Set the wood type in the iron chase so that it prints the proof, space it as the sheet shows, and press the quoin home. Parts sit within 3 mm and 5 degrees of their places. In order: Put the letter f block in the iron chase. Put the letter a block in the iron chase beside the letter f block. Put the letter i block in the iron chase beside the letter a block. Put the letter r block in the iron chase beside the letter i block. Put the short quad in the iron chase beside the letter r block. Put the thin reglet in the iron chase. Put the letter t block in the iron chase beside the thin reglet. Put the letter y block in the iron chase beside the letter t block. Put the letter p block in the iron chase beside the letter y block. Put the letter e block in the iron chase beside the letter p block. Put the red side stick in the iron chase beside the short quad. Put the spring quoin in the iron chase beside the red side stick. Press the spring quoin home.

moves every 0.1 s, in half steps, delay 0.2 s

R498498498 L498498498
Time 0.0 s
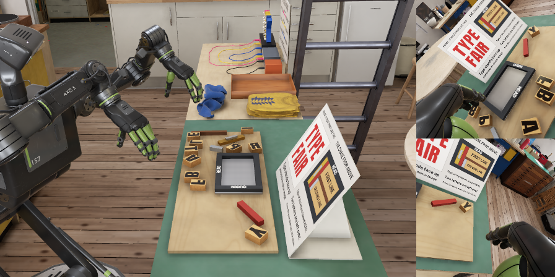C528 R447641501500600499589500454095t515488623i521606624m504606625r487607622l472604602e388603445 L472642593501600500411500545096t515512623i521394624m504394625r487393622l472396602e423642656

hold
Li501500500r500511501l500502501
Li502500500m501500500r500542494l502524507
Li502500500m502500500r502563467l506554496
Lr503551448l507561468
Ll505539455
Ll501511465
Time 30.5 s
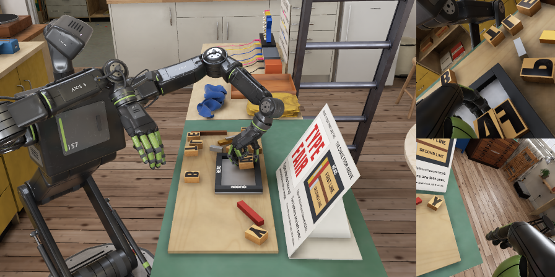C528 R456641494500600499565500424095t515488623i521606624m504606625r487607622l472604602e379603465 L527695571512599498599488495045t515484624i523424625m506424625r490457556l478458551e502622622

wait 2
Lt501486498i500507499m500507498
L498498502t500495500i500503500m500503500
Lt500501500i500499500m500499500
L498496500t500503500i500497500m500497500
L496492500t500505500i500495500m500495500
L496482498t501506500i500494500m500494500r500501502l500501501
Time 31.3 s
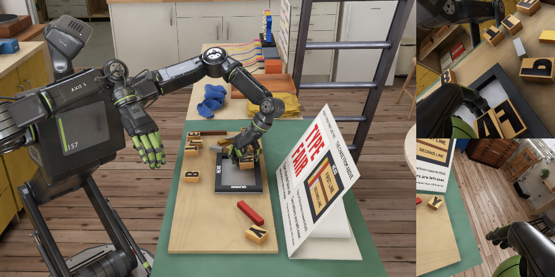C528 R456641494500600499565500424095t515488623i521606624m504606625r487607622l472604602e379603465 L527695572512599498599488495047t514485625i523423625m506423626r490457556l478458551e502622622

L496466498t501504500i500496500m500496500r500502506l501502505
L496456496t501501500r500501504l500502504
L496468498r500501503l501502506
Lr500502503
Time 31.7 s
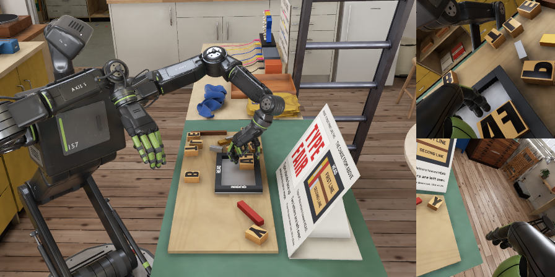C528 R456641494499600499565500424095t515488623i521606624m504606625r487607622l472604602e379603465 L527692571512599498599488495059t515490624i523417625m506417625r490458558l478459552e502621622

L498496500r500502504l501500504
Ll500500502
Lr500500502 B499500500
B490501500
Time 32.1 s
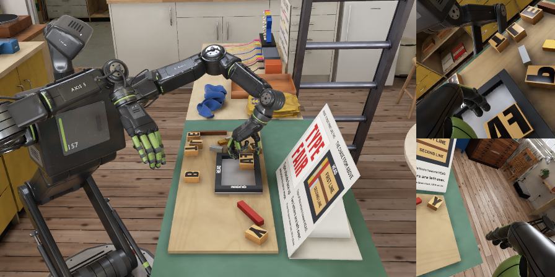C528 R456641494500600499565500424095t515488623i521606624m504606625r487607622l472604602e379603465 L527688571512599498599488495058t515490624i523416625m506416625r490461563l479461558e501620623

Lr500499501 B476503500
Lm501500500r500499501 B463506500
B458506500
B463505500
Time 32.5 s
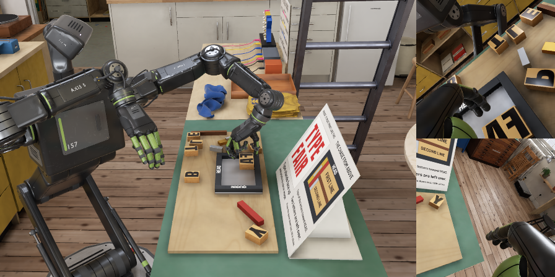C528 R454642497499600500565501424095t515488623i521606624m504606625r487607622l472604602e377603469 L525689574512599498599488495058t515490624i523416625m506416625r490461565l478461559e498620627

B478503500
hold
hold
hold
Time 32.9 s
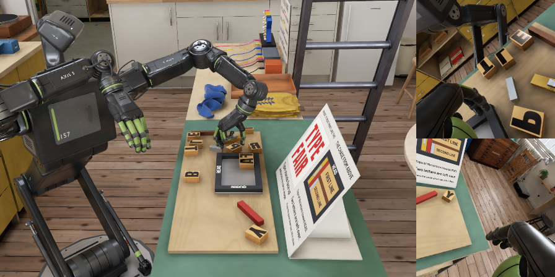C528 R443640513500600498565499424095t515488623i521606624m504606625r487607622l472604602e368603482 L515687589513599497599487495058t515490624i523416625m507416625r490460566l479461559e490620639

hold
hold
hold
hold
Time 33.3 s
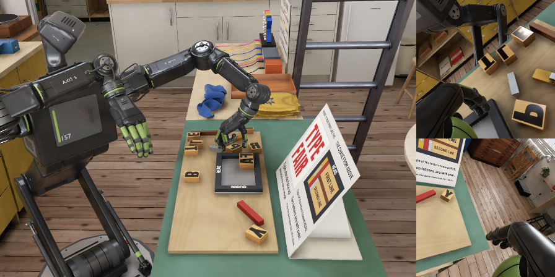C528 R446642510499600500565500424095t515488623i521606624m504606625r487607622l472604602e369603481 L517688586512599498599488495058t515490624i523416625m507416625r490460566l479461559e491620639

hold
R498498498 L508492523498478504500t500494500i500506500m500506500
L517486552497454508500t500488500i500512500m500512500
L523486575495438510500t500488500i500512500m500512500
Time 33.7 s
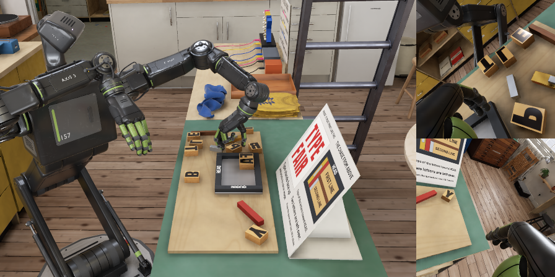C528 R445641511500600499565500424095t515488623i521606624m504606625r487607622l472604602e369603481 L516688587512599498599488495058t515490624i523416625m507416625r490460566l479461559e491620639

L528486583497426510500t500489500i500511500m500511500
L532488587497422508500t500497500i500505500m500506500
L532492587499420508500t500497500i500504500
L530500587499420506500m500502499
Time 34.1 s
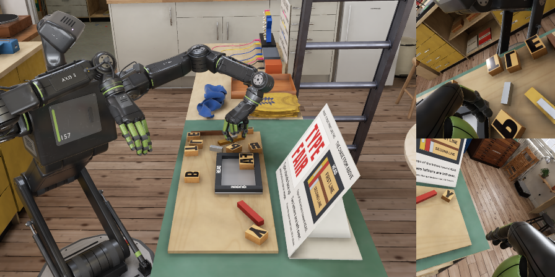C528 R445641511500600499565500424095t515488623i521606624m504606625r487607622l472604602e369603481 L522686602506600499592495539033t515478625i523429625m507429626r490460566l479461559e486629654

L530504587502420504500t500492498i500504499m499504498r500500499l500500499e460608536
L530508587502420504500t500497500i500501500m500502500r499500500l501500500e463584525
L528510587504422502500t500499500i500499500m500499501e464564521
L525510579504432500500t500502501r500500501l500500501
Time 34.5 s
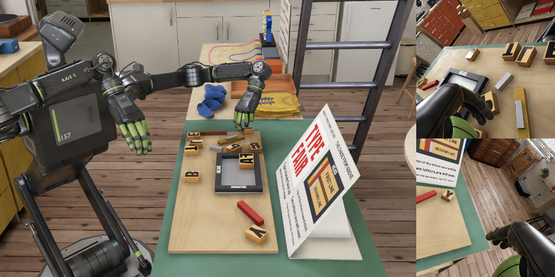C528 R445641511500600499565500424095t515488623i521606624m504606625r487607622l472604602e368603481 L529686621501600499553500585025t515474624i523434625m506434625r490460566l478461559e477653666

L520508562502446500500
L513504533502470498500
L503500510502490498500
hold
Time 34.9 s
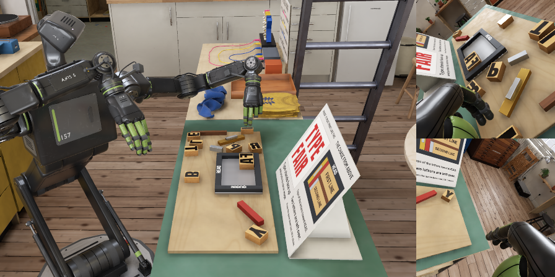C528 R445641511500600499565500424095t515488623i521606624m504606625r487607622l472604602e368603481 L534689638499600499505501600025t515473625i523433625m506433625r490460566l478461560e470664669

L498496500
L498498500
L494512497
L488526495502502498500
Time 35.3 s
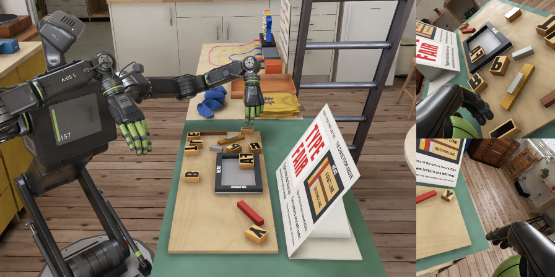C528 R445641511500600499565500424095t515488623i521606624m504606625r487607622l472604602e368603481 L535689639499600499500501600025t515473625i523433625m506433625r490460566l478461560e470665670

L490530495
L494528495
L496524498
L498522500
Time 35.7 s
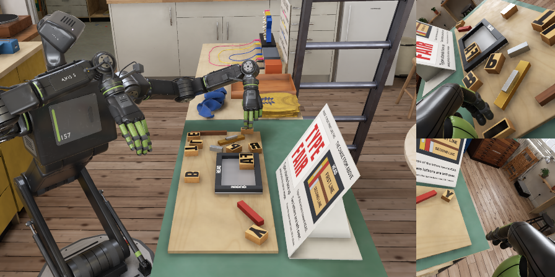C528 R445641511500600499565500424095t515488623i521606624m504606625r487607622l472604602e369603481 L534694639500600500501500600025t515473625i523433625m506433625r490460566l478461560e468668670

L498514500
hold
hold
hold
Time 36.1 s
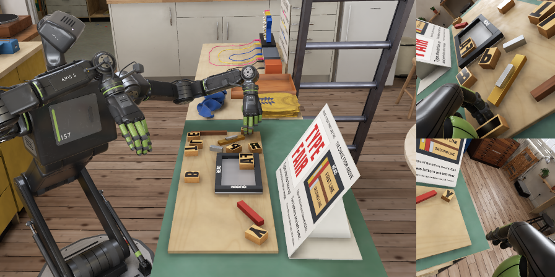C528 R445641511500600499565500424095t515488623i521606624m504606625r487607622l472604602e369603481 L534699639500600500501500600025t515473625i523433625m506433625r490460566l478461560e467670670

Lt500494500i500504500m500505500
hold
Lt500494500i500504500m500506500
Lt500495500i500504500m500506500
Lt500500499i500504500m500501499
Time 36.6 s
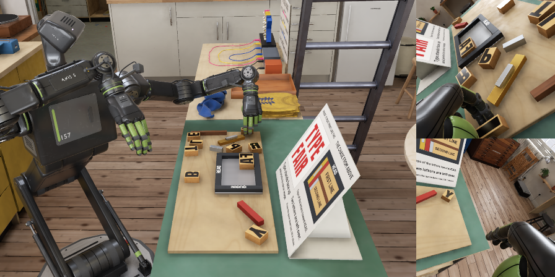C528 R445641511500600499565500424095t515488623i521606624m504606625r487607622l472604602e369603481 L534699639500600500501500600018t515469625i523436625m506437626r490460566l478461560e467670670

Lt500498499i500501500m500502499
Lt500490497i500502499m499505498r500500499l501500499
Lt501483495i499504498m499508497r500500497l501500497
Lt502480493i499507497m499510496
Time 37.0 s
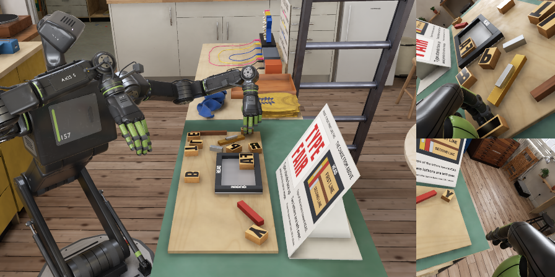C528 R445641511500600499565500424095t515488623i521606624m504606625r487607622l472604602e369603481 L534699639500600500501500600016t515469625i524438626m507438626r490460566l478461560e467670670

Lt502482494i499508498r500500497l501500497
Lr500500497l501499497
Lr500500497
Lt501483494i499508497r500500497l500500498
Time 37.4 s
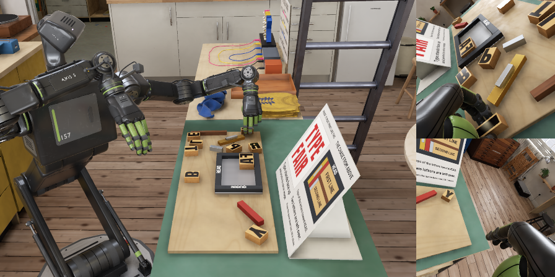C528 R445641511500600499565500424095t515488623i521606624m504606625r487607622l472604602e369603481 L534699639500600500501500600013t515466624i524438625m506439626r490460563l479461557e467670670

Lr500500497l500500498
hold
L498482498
L498458498r500499498l500499499
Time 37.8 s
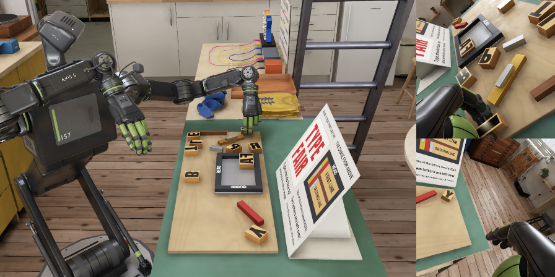C528 R445641511500600499565500424095t515488623i521606624m504606625r487607622l472604602e369603481 L534699639500600500501500600013t515466624i524438625m506439626r490460560l479461554e467670670

L498440484
L494440457
L493450429500502500500r499499499l500499499e516476496
L491468407e516474496
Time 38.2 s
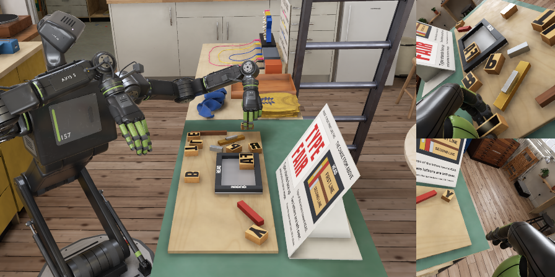C528 R445641511500600499565500424095t515488623i521606624m504606625r487607622l472604602e369603481 L533692637500600500501500600013t515466624i524438625m506439626r491459557l479460552e468668670

L488480396
R498500500 L488486392r500498499
L488490394500502502500
L488494396
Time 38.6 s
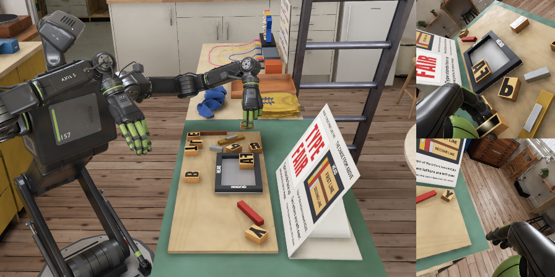C528 R445641511500600499565500424095t515488623i521606624m504606625r487607622l472604602e369603481 L532684619500600501502499600013t515466624i524438625m506439626r490459557l478459551e472663668

L490500397
L490504397
L489506401496502498500
L491508403e530392457
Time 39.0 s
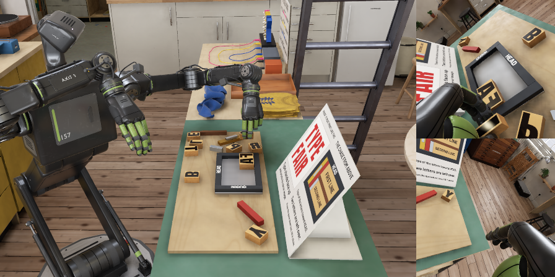C528 R445641511500600499565500424095t515488623i521606624m504606625r487607622l472604602e369603481 L530684596499600502503498600013t515466624i524438625m506439626r490457556l478459551e478652665

L491512405498500500500e532406439
L491514405
L492514413
L493512425498500498500
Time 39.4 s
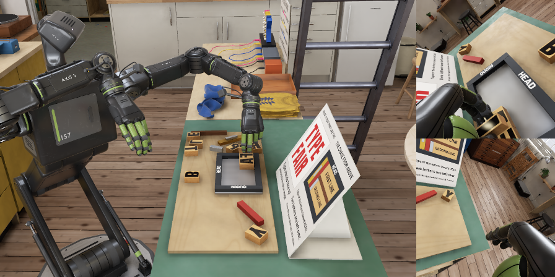C528 R445641511500600499565500424095t515488623i521606624m504606625r487607622l472604602e369603481 L528686575500600502505498600013t515466624i524438625m506439626r490457556l478459551e485629655

L495508449
L496500478
L498498496
hold
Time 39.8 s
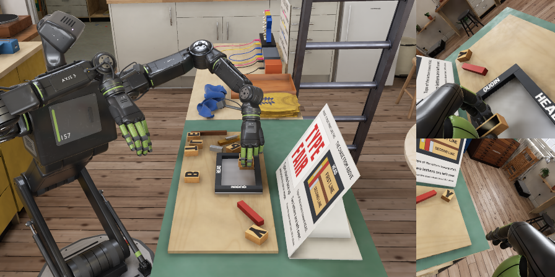C528 R445641511499600499565500424095t515488623i521606624m504606625r487607622l472604602e369603481 L526689558500600502505498600013t515466624i524438625m506439626r490457556l478459551e490621642

Lt500483495
hold
L498498500
L498508504496506498500
